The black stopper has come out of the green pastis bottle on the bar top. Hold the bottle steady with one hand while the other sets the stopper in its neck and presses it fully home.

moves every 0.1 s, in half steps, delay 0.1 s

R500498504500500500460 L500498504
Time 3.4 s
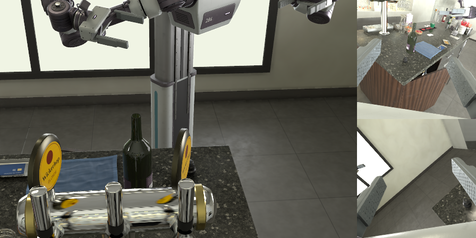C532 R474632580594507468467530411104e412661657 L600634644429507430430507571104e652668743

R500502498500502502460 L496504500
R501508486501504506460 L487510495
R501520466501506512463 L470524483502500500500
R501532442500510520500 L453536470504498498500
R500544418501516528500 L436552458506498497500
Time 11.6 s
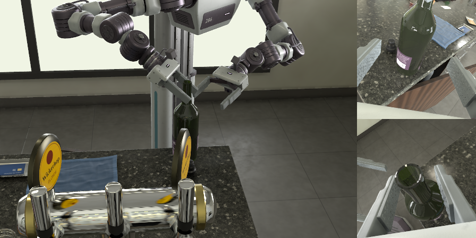C532 R518680571576557470463500407052e416643633 L529695593436527428425500566104e613691692

R479494510 L496500500
R461490512 L485504489
R447488511500498500500 L472508475
R436498500500492500500 L458514458
R432512484500486500500e495500513 L449518447
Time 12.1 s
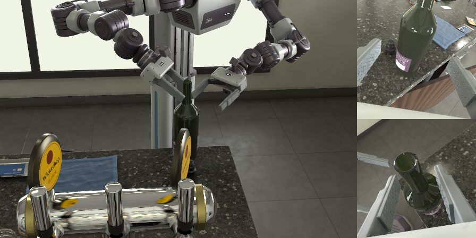C532 R510679572577557471464500407052e413644640 L525696589436527428425500567104e612686686

R438532458500476500500 L444522441
R446546439500470498500 L446524441
R459558431500466498500 L453522446
R472566434498466498500 L457518452
R497570448498468498500 L464512461
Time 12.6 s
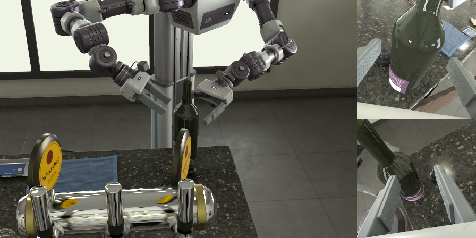C532 R498687562581556486482501402052e416640632 L514701577436527428426500567104e599685678

R515572462498470500500 L469508473
R518550480498480500500 L483504486e478474476
L494500497e498470480
R504506504500498500500 L500498502500500500460e506468481
R522528500500490500500 L496498502500500500460e497480486
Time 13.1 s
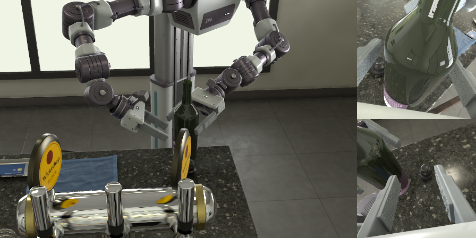C532 R499701553583555502503500400052e427636614 L508703569436527428425500567104e592680672

R545560490500480500500 L492500499500500500460e487486487
R560580480500474500500 L493502495500500500460
R558578481500476500500 L501502494500500500460
R545560492500480500500 L502498502500500500460
R528538501498486498500 L499496508500500500490
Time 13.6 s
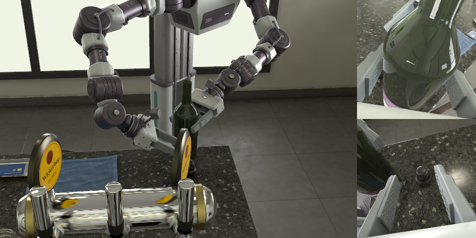C532 R509715549582555516519501402052e445638598 L507704568436527428426500567076e592677670

R513516505 L499496508500500500490
L497496508500500500490
hold
hold
hold
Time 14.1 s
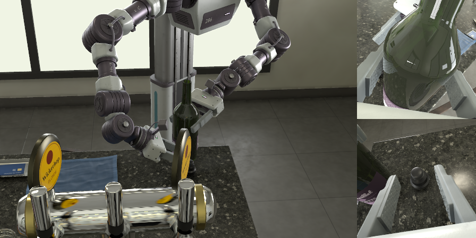C532 R512719549582554519523500403052e448640597 L507704569436527428425500567076e592678671

hold
hold
hold
hold
R500492504
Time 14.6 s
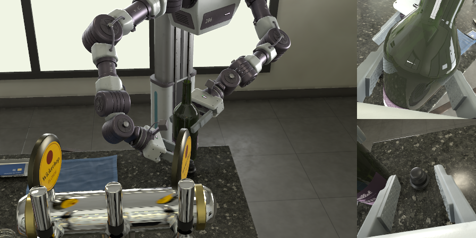C532 R512719549582554519523500403052e448640597 L507704569436527428425500567076e592678671

hold
hold
hold
R505502506
R509512507
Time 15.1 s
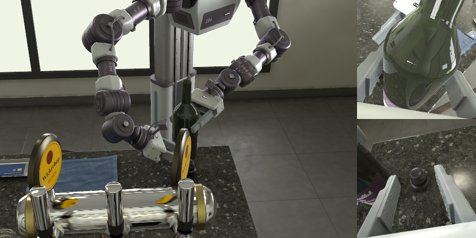C532 R512719549582554519523500403052e448640597 L507704569436527428425500567076e592678671

R517526510
R523536512500500500496
R525540514
R523540512
R517534510
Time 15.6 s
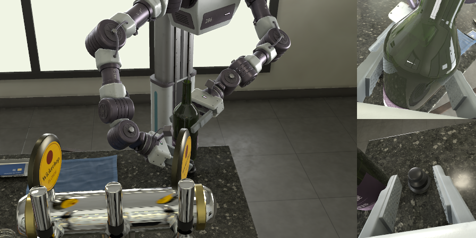C532 R516727550582554519523500403048e452645595 L507704569436527428425500567076e592678671

R513528509
R509518507
R507510505500500500460
R504502504500500500460
R500500504500500500460
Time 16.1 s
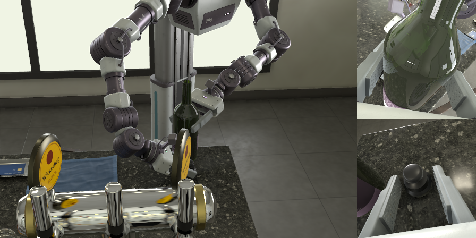C532 R519733551582554520523500403046e454649594 L507704569436527428425500567076e592678671

R500498504498500502460
R498498504500500502490
R498498504500500500490
R500498504500500500490
R500498504
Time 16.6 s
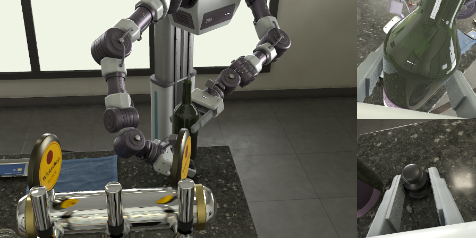C532 R519733551582554520523500403035e454649594 L507704569436527428425500567076e592678670

hold
hold
R498490504
R496480502
R488460497500506502500
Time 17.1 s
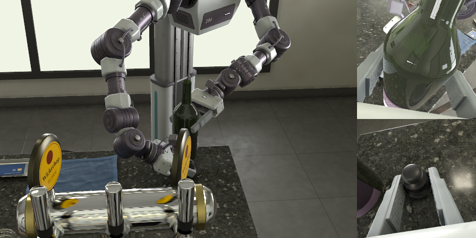C532 R519732551581555520523500403035e454648594 L507704569436527428425500567076e592678670

R477442494500510504500
R465422487499518508500
R454408482499524510500
R448398485501530512500
R449396495501532512500
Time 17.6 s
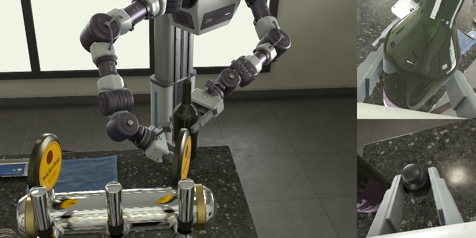C532 R513720548581558511513500401035e444638599 L507704569436527428425500567076e592678670

R459398516501528512500
R469398535501524512500
R481398554501520510500
R488398565501518508500
R495396573503516508500
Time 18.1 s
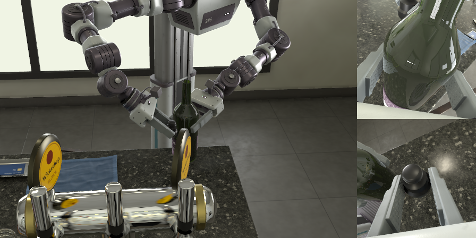C532 R504696551575565493490501401035e426637616 L507704569436527428425500567076e592678670

R495396575503516506500
R497396575503514506500
R495400573501514506500
R496408565501514506500e486482525
R497420557501512506500e488468519
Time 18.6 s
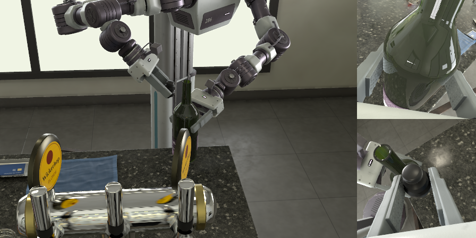C532 R501671569569570482475500403035e417638630 L507704569436527428425500567076e592678670

R500440544502508504500e491466511
R501460532502506502500e495478507
R502478518e496490502
Re498496500
hold
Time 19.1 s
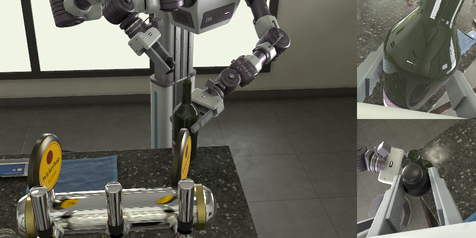C532 R501661577566572478469500405035e416634632 L507704569436527428425500567076e592677671

hold
hold
hold
hold
R503500506
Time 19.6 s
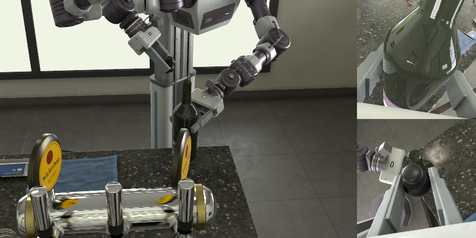C532 R501660577566572479470500405035e416634632 L507704569436527428425500567076e592677670

hold
hold
hold
R512500499e503490494
R526502496e507482487
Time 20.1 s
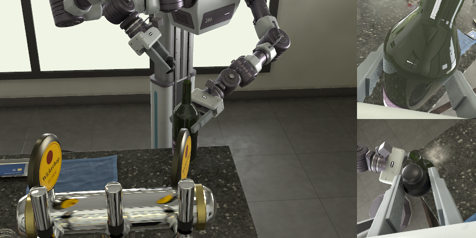C532 R501661577566572479469500405035e416633632 L507704569436527428425500567076e592678670

R547506490e515480470
R561508486
R559512484
R545512488
R528512495
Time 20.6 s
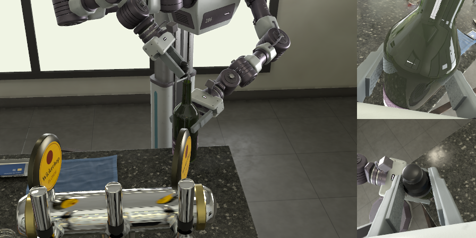C532 R512663573566572479470500405035e419630625 L507704569436527428425500567076e592678670

R516512501
R508510503
R506506503
R506504501
R506500501500500498500
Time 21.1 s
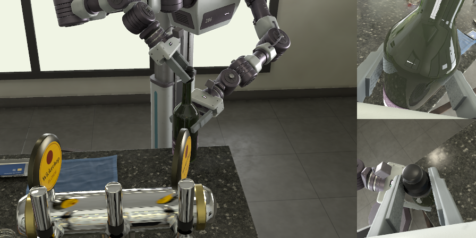C532 R516666572566572479470500405035e421630623 L507704569436527428425500567076e592678670

R504500502497500492500
R500498504495500484500
R499498506492500477500
R495498507491500473500
R495498507492500475500
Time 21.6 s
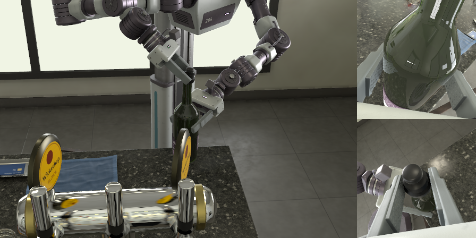C532 R516667572574564477470500405035e418631628 L507704569436527428425500567076e592677670

R496498504492500481500
hold
hold
hold
hold
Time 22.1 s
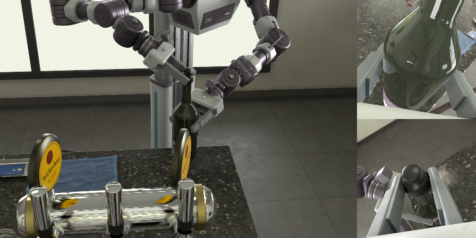C532 R516667572580554474470500405035e414634635 L507704569436527428425500567076e592678670

R500502504
R498508504
R498514504
R498518504500500502500 L500498504
R498520504502500504500
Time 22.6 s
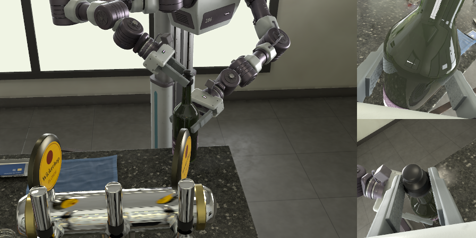C532 R515669572580554475470500405035e414634636 L507704569436528428425500567076e592677670

R499524506503500506500
R496532504
R496540504505500510500e507504489
R494544503
R494546501
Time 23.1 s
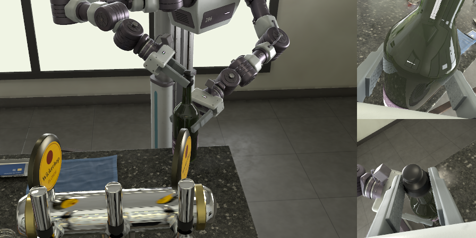C532 R516669573580554475470499404035e414634635 L507704569436527428425500566076e591677670

R494548501505502512500
hold
hold
hold
R496538500507502509500
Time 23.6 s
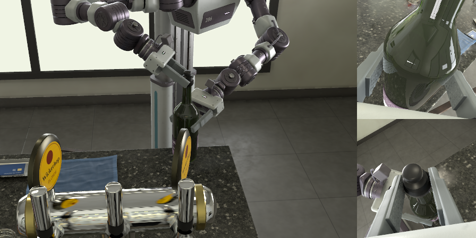C532 R516670573580554474470498405035e414635635 L507704569436527428425500567076e591677670

R496528500507502507500 L500500500
R498514500505502506500
R498502500504502502500
R500496500
R500492502
hold
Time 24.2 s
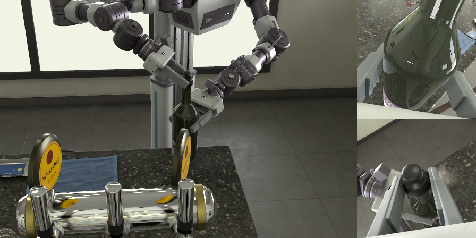C532 R515670572580554474470499405035e414635636 L507704568436528429426500567076e591677670

L503500506
hold
hold
hold
R501492506500500498523 L500500504498498500528
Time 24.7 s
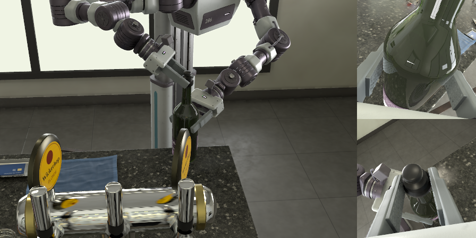C532 R516670572579555474469499405035e414634635 L507704569436528429426500567076e592678670

hold
hold
R499498506502500500500 L500498504500500498500
R498500502
hold
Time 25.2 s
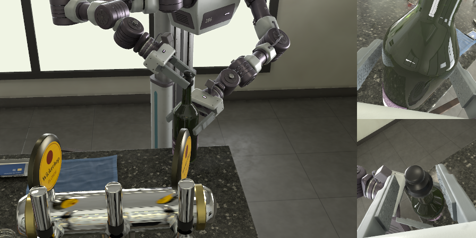C532 R516668573580554474470500405058e414634636 L507704569436528428425500566103e592678671

hold
hold
R501492506500500500522 L505496510
R500482504 L514498519
R500462504 L527496536
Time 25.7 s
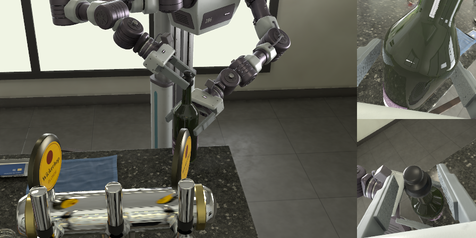C532 R516667572580554475470500405066e414634635 L508704570436528428425500566104e593678671

R500440502e507496487 L547494554
R502420504e508496479 L561488569
R502408504 L570484580
R502416504 L563480574
R500436504 L548482558
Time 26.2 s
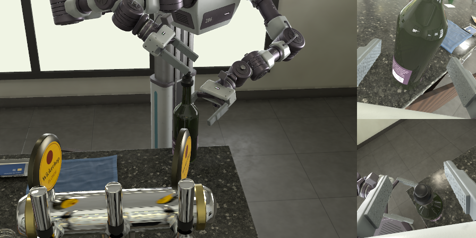C532 R516650572580554474470500405080e416632631 L521701584437528428425500566104e611681681

R498462502 L527488536
R498482502 L510496517
hold
L500498504
hold
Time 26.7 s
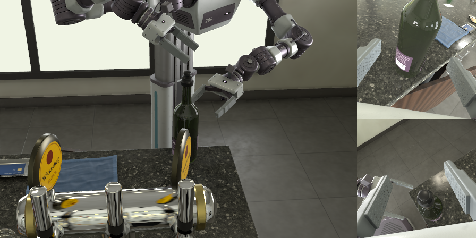C532 R515646572580554475470500405080e417631630 L524700589436528428425500566104e616681685

hold
L500498504
hold
L498500502
L498502502
hold
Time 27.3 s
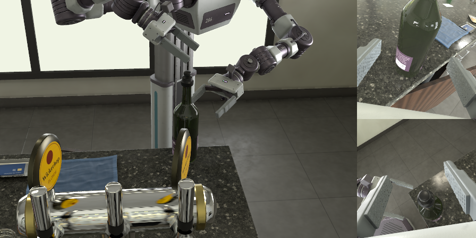C532 R516646572580554475470500405080e417631630 L525700589436528428425500566104e616681685

hold
hold
hold
hold
hold
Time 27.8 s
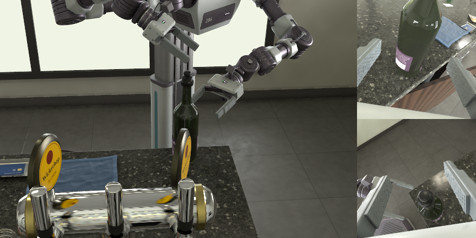C532 R516646572580554475470500405080e417631630 L525701589436528428425500566104e616681685

hold
hold
hold
hold
hold
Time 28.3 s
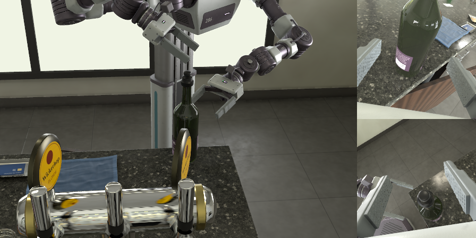C532 R516646572580554475470500405080e417631630 L525701589436528428425500566104e616681685

done
